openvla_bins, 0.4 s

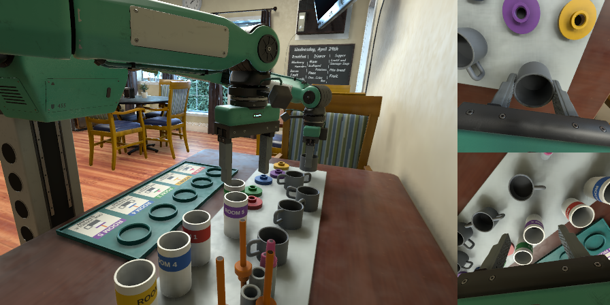R 32 34 476, -2 96 29, -82 15 -55, 77. L 267 28 854, -2 96 28, 37 -26 89, 55. Base. Camera 326, 2 -96 -28

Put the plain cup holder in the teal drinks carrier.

128 128 128 128 128 128 178 69 113 110 128 128 128 113 128 128 128
